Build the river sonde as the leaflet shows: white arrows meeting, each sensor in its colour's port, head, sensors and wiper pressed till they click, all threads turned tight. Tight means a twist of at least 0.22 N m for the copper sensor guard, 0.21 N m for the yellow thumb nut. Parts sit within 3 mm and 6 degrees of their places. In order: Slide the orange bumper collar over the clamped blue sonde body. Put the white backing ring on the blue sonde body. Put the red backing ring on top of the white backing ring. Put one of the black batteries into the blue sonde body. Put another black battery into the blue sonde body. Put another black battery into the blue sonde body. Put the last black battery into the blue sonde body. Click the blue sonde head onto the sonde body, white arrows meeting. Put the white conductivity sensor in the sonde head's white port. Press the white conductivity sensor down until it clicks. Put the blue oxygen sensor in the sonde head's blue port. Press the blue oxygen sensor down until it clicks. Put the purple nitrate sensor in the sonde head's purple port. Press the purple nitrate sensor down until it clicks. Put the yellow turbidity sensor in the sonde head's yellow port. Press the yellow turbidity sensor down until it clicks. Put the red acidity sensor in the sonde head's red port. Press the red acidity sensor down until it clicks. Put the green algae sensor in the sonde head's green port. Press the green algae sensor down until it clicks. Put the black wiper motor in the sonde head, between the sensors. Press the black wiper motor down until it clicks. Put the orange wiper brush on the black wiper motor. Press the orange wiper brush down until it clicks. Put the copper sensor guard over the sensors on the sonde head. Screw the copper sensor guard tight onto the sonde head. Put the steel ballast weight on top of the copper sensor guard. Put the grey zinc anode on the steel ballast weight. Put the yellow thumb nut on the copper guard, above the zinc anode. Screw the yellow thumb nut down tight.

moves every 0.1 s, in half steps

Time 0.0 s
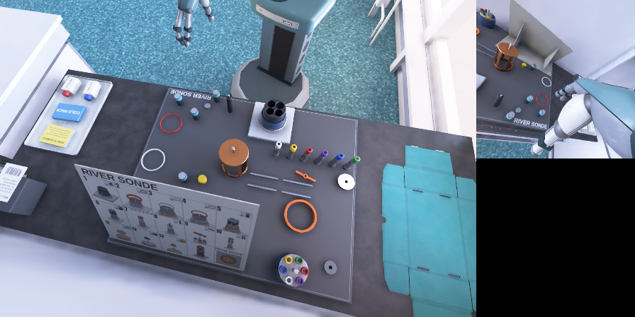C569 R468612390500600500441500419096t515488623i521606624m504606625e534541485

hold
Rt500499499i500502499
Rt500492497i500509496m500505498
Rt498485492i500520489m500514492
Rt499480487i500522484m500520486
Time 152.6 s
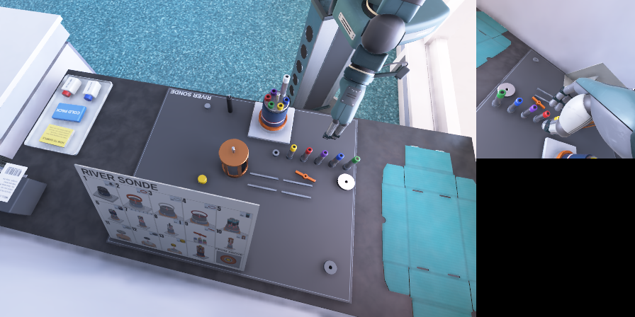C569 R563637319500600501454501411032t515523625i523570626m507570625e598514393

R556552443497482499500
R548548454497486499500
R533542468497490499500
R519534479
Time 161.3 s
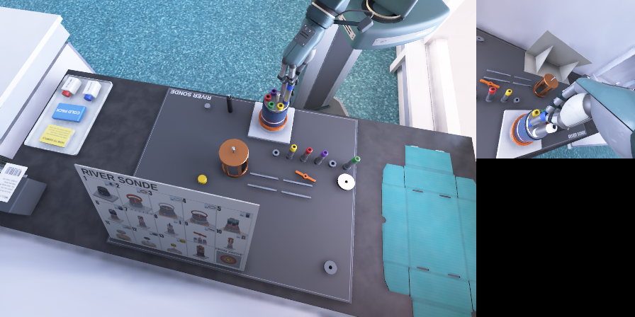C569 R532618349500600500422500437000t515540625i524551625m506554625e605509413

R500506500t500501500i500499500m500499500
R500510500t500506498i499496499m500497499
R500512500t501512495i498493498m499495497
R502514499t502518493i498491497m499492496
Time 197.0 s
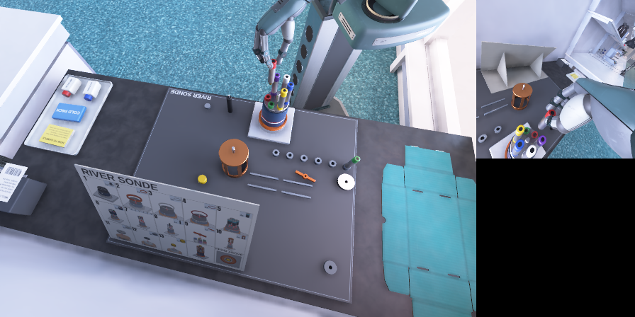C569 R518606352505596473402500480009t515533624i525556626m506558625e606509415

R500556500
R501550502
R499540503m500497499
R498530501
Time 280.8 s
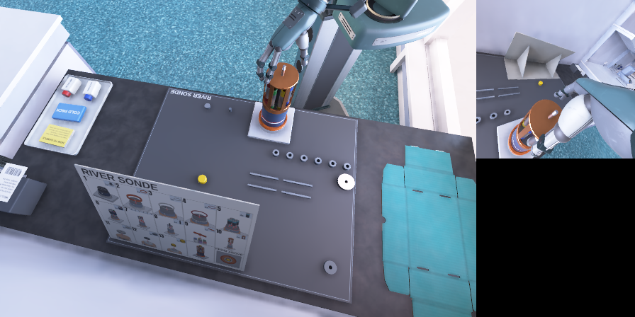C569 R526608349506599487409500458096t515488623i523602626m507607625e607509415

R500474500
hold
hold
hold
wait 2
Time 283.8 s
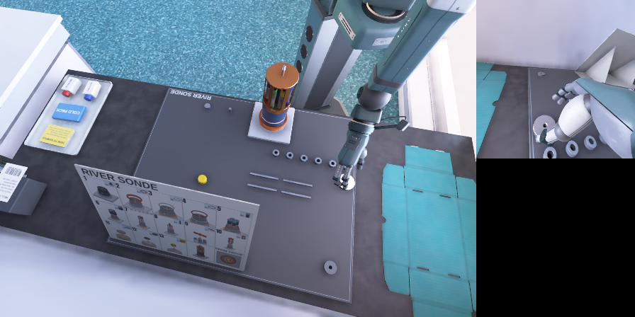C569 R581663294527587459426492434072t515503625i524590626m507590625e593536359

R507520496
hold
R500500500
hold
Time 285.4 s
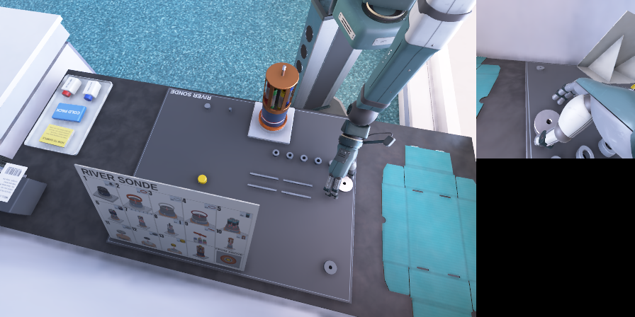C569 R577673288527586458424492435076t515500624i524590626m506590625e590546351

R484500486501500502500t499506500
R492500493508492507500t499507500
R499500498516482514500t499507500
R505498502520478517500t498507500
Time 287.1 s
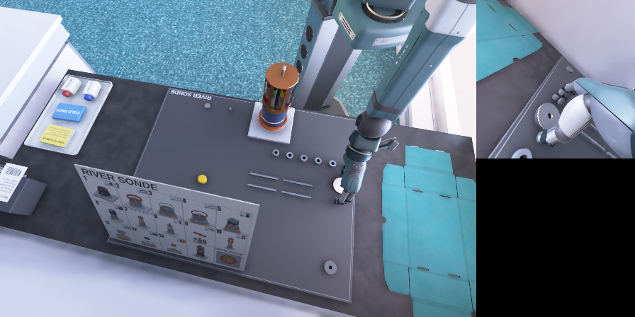C569 R577674288500600499472499404072t515504624i524590626m506590625e593542353

R500500500t501506500i500496500m500495500
R503500505
R506500508i500496500m500495500
R505500506t500505500i500496500m500495500
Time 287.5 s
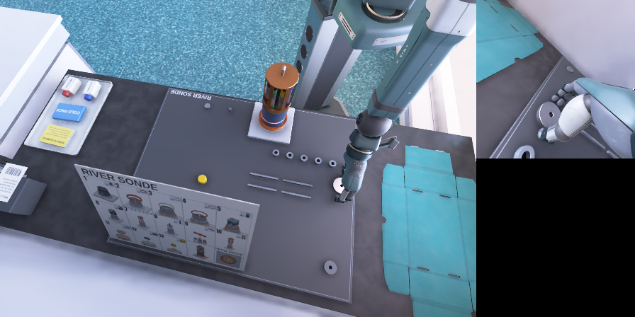C569 R578674289500600499472499404062t515509624i524586626m506585625e593542354

Rt500505500i500496500m500495500
Ri500496500m500495500
R500496500t500504500i500495500m500495500
R499482503t500504500i500495500m500495500
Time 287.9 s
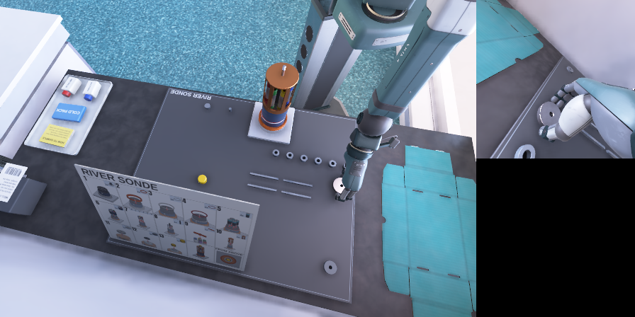C569 R578673289500600499472499404052t515513624i524581626m506579625e593542354

R496464506t500499500i500495500m500495500
R486446516500504500500i500495500m500495500
R474436529500506500500i500495500m500495500
R464430540500510500500i500495500m500495500
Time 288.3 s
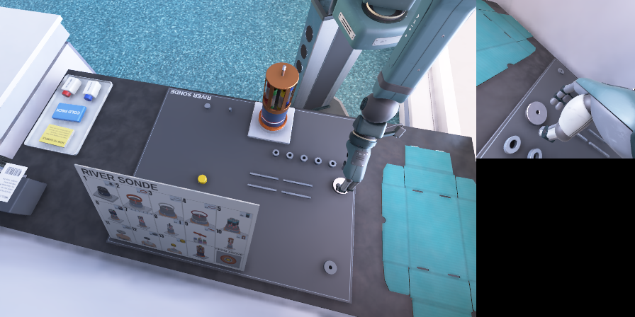C569 R574661294500600498468498405047t515512624i524575626m506573625e593533361

R459424547500512500500i500494500m500495500
R456422551500512500500i500494500m500495500
R452424553502514499500i500494500m500495500
R451424554502514499500i500494500m500495500
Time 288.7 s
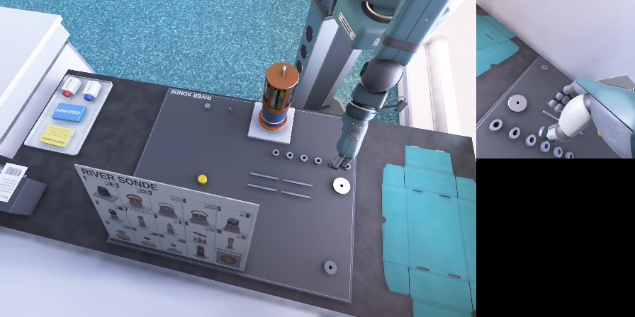C569 R565644305500600498459498409041t515512624i524568626m506567625e594521377

R451424554502514499500i500494500m500495500
R451424554500516500500i500494500m500495500
R449426554500516500500i500494500m500495500
R450426556503516501500i500494500m500495500
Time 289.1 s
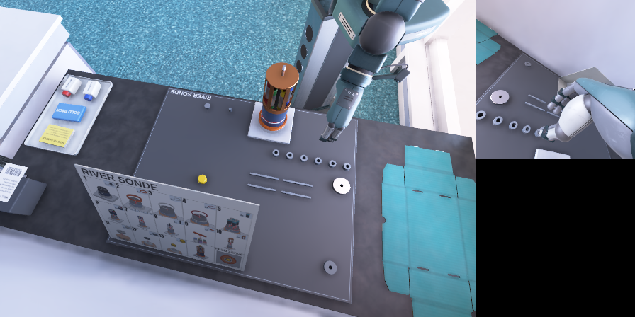C569 R555628316499600498448498414034t515512624i524561626m506561625e598513395

R448426557503516501500i500494500m500495500
R446426558502518499500i500494500m500495500
R446428558502518499500i500494500m500495500
R444430559500518500500i500494500m500495500
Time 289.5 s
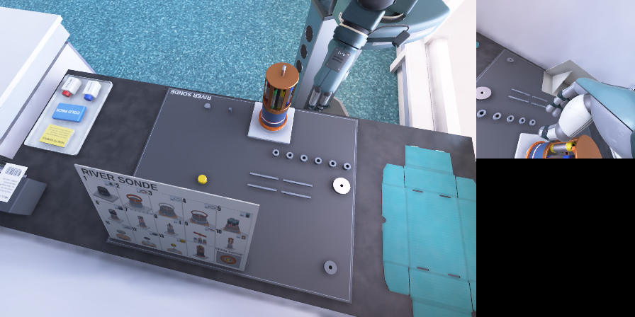C569 R545612328499600499437498422028t515512624i524554626m506555626e604509409

R444432562500520500500t500505500i500497499
R441436565500522500500t500511499i499496498m500498498
R439446566503522501500t500509500i500498499m500497500
R442464562503520501500t500509500m500498500
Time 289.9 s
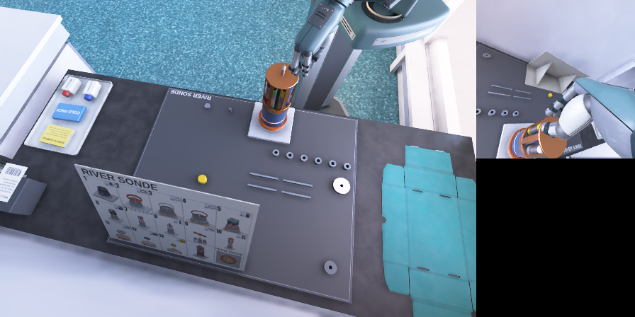C569 R533599341499600498426498433013t515520624i523546624m506551625e611509418

R448484557503518501500t500507501i501504501
R460504545501514502500t500507500
R472514529500510500500t500507500
R484512517t500509500
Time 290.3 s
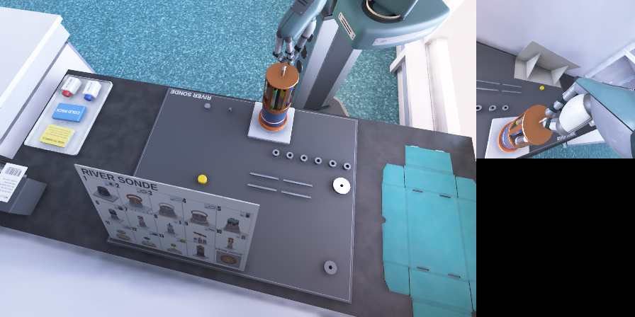C569 R526600349499600499420499440005t516529624i522546624m506550625e611509418

hold
Rt500507500
Rt500507500
Rt500507500
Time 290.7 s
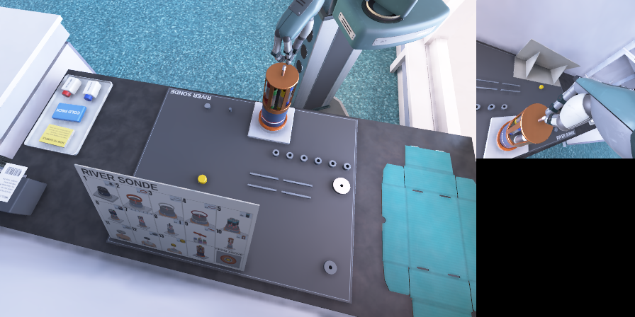C569 R526600350499600499420499440000t515536625i523546624m506550625e611509418

Rt500507500
R502494499t500492499i501517501m500514500
R506480495500498500500t500479499i502527501m500522500
R514484484500494500500t500467499i503538500m500534500
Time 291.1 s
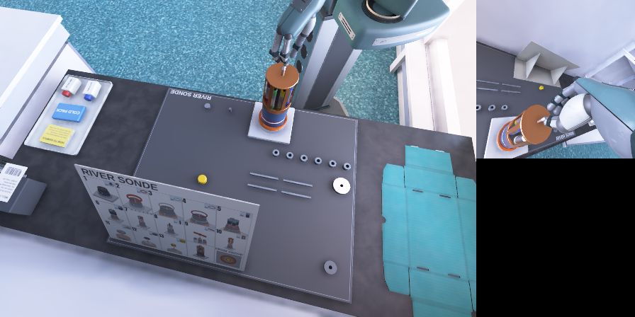C569 R527598349499600499420499439025t515526625i524565626m506566625e611509418

R522502473500490500500t500472500i500529500
R532526462500486500500i499519499m500519500
R540542451500484500500
R548550445500482500500
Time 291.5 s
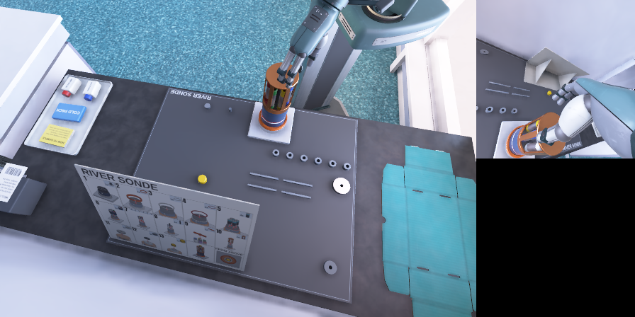C569 R534604340499600499428499431071t515504625i524590625m506589625e610509417

R554556438500480500500
R557560436500480500500
R559564435499480498500
R557564436497480499500
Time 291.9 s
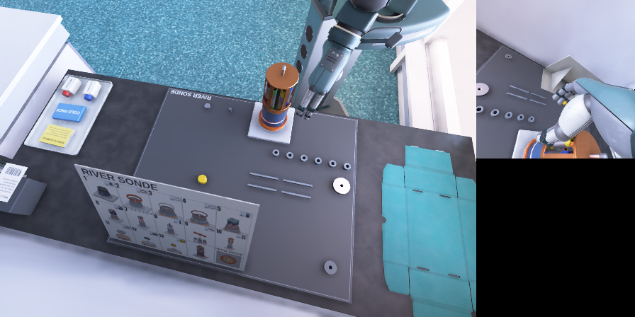C569 R545618327499600500439499421072t515503625i524591625m506590625e603510408

R557564436498480501500
R556566438498480501500
R556566438499482498500
R556568438499482498500
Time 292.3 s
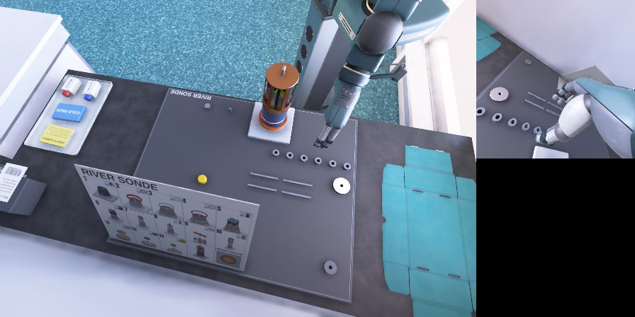C569 R557632314499600500451499413072t515503625i524591625m506590625e598513395

R555568439497484499500
R553570440497484499500
R553570440498484501500
R554572442500484500500
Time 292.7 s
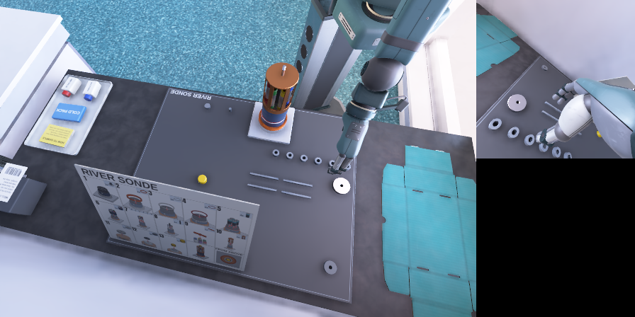C569 R567647302499600499462499407072t515503625i524591625m506590625e594521378

R553570445499486498500
R548568449497488499500
R540560455498490501500
R530552467498492501500
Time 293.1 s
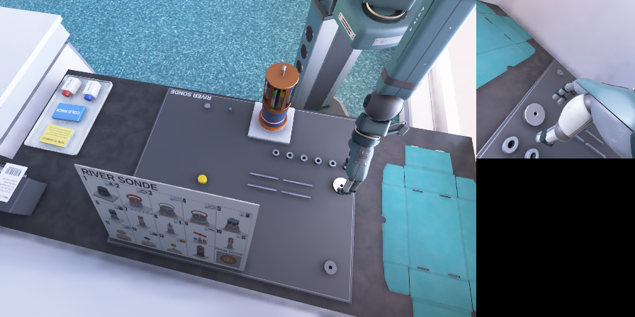C569 R576661291499600499471499404072t515503625i524591625m506590625e594531363

R521542479
R513526489500498500500
R506510495
hold
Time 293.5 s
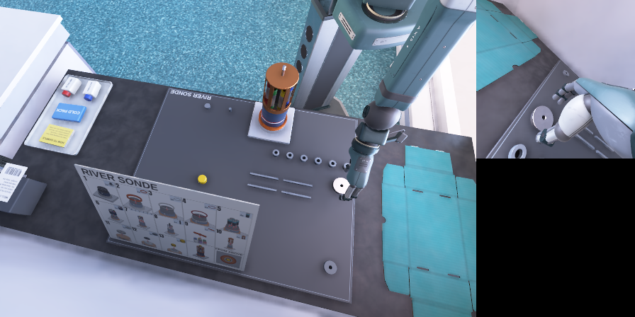C569 R578666289499600499473499404072t515503625i524591625m506590625e594536358

R500500500
hold
R500506500
R500518500
R501528497
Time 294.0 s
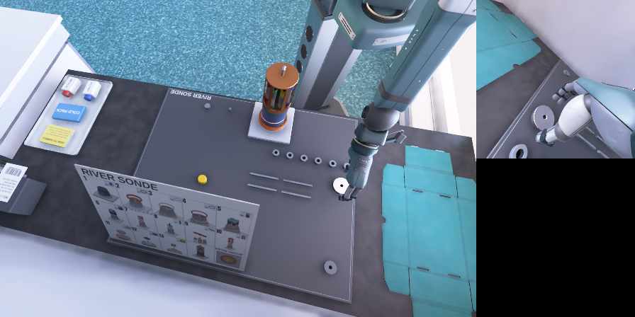C569 R578668289499600499472499404072t515503625i524591625m506590625e594537357

R502530499
R500524500
R500518500
R500512500
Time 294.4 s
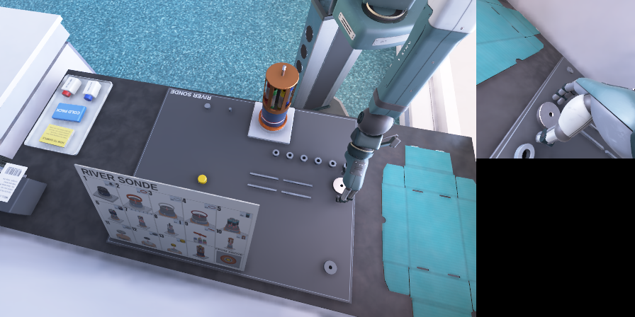C569 R578674289500600499472499404072t515503625i524591625m506590625e593541354

hold
hold
hold
Rt500503500i500494500m500495500
hold
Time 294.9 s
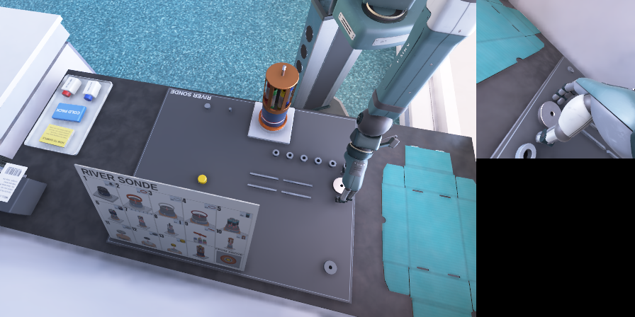C569 R578674289500600499472499404071t515503625i524590625m506589626e593542354

Rm500495500
Rt500503500i500495500m500495500
Rt500504500i500495500m500495500
Ri500495500m500495500
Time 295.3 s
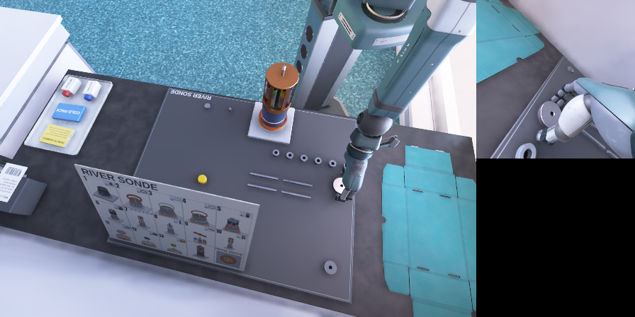C569 R578674289500600499472499404062t515506625i524582625m506582626e593542354

Rt500504500i500495500m500495500
Rt500504500i500495500m500495500
Rt500504500i500495500m500495500
Rt500504500i500495500m500498500
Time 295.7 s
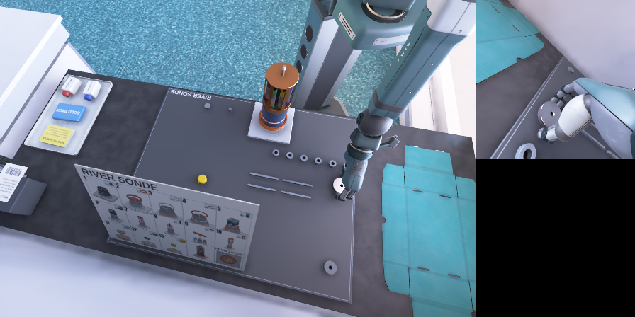C569 R578674289500600499472499404053t515509625i524577625m506577626e593542354

Rt500504500i500501500m500500499
Rt500505500i500502500
Rt500505500i500502500m500501500
Rt500505500
Rt500501500
Rt500507499i500496499m500497499
Rt501515498i499493499m500493498
Rt501520497i499491499m500491498
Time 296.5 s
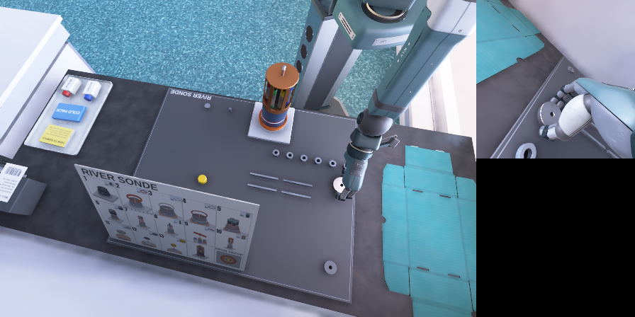C569 R578674289500600499472499404047t515514624i524575625m506576625e593542354

hold
Rt501520497i499491499m500491498
R498490501i499490499
R496472502
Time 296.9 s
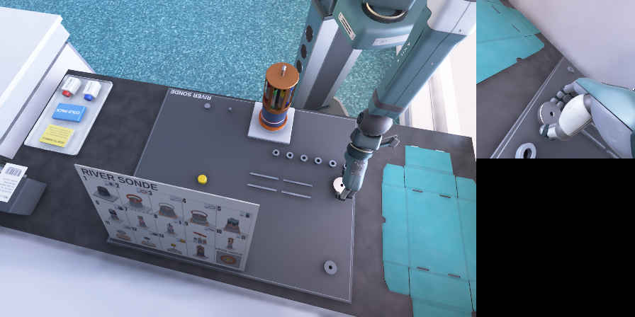C569 R578674289500600499472499404045t515515624i524575625m506575625e593541354

R490454512500502500500
R480438523500506500500
R470428533500508500500
R461424544500512500500
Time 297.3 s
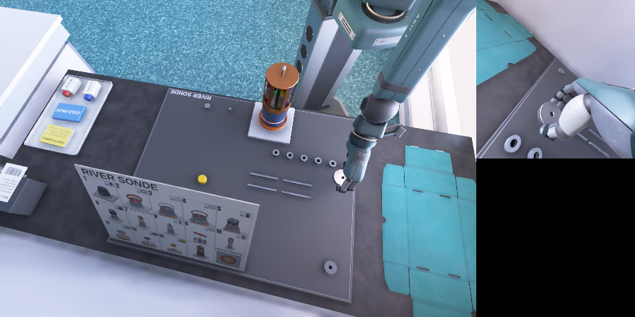C569 R574661294499600499469499405045t515515624i524575626m506575625e593532363

R455422549500514500500
R454422552500514500500
R454422552500514500500
R452422553500514500500
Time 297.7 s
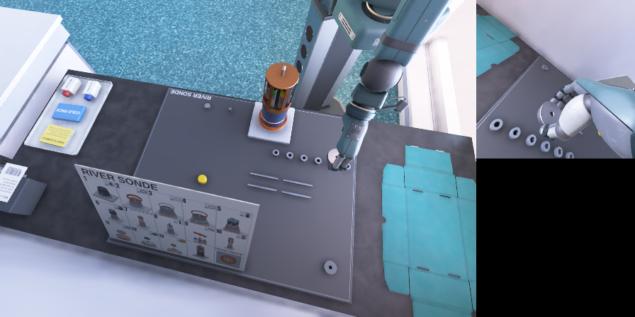C569 R565644305499600498459498409045t515515624i524575626m506575625e594520380

R451422554503514501500
R449424554502516499500
R449424554500518500500
R448424557500516500500
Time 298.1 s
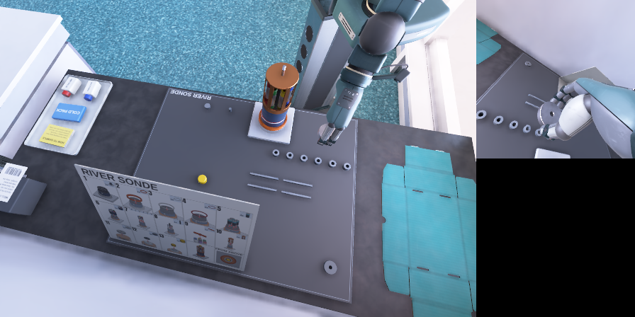C569 R555628316499600498448498415045t515515624i524575626m506575625e599512397

R446424558503516501500
R446426558503518501500
R446428558500520500500
R445428561500520500500
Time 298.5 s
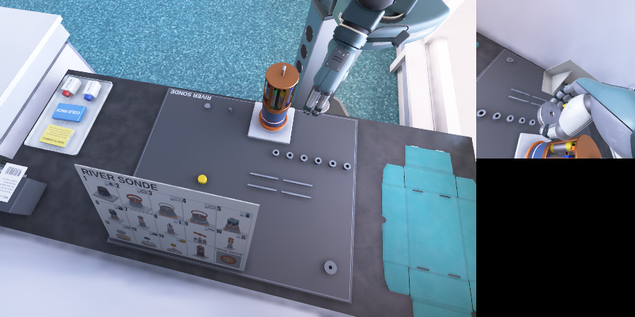C569 R545612328499600498437498422045t515515624i524575626m506575625e605509411

R444432562501520502500
R441440565503520501500
R441454565502520499500
R444472559500520500500
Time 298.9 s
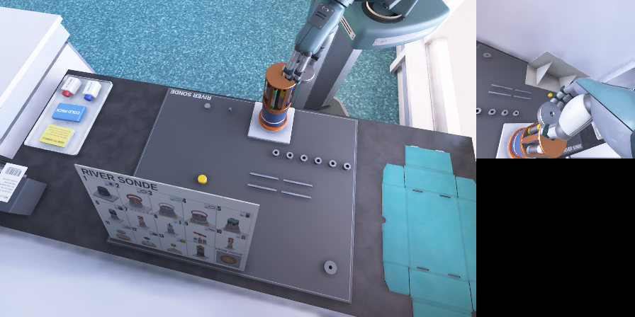C569 R533599342499600499426499433045t515515624i524575626m506575625e611509418

R453492550501516502500
R465510537501512502500
R478514524
hold
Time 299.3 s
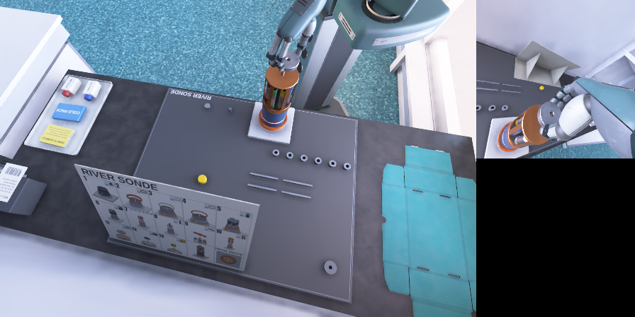C569 R526600349499600499420498440045t515515624i524575626m506575625e611509418

R496500504
hold
hold
hold
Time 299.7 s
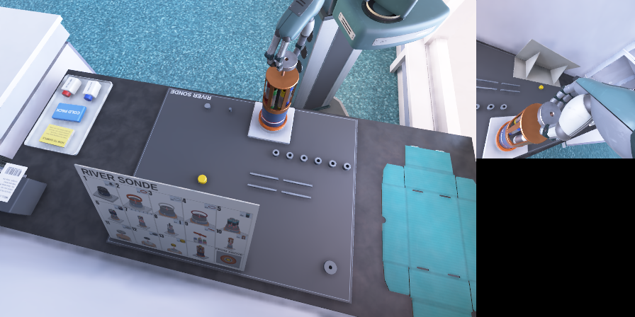C569 R526601350498600499420498440045t515515624i524575626m506575625e611509418

R498506501
R498514501500502500500
R497518499
R500516500
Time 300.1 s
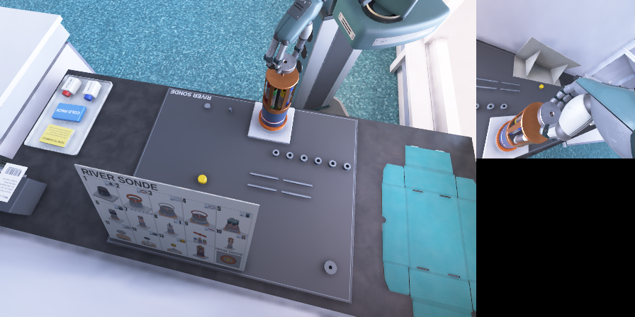C569 R525603350498600499420498440045t515515624i524575626m506575625e609509417

R500516500
R500520500
R500522500
R500522500
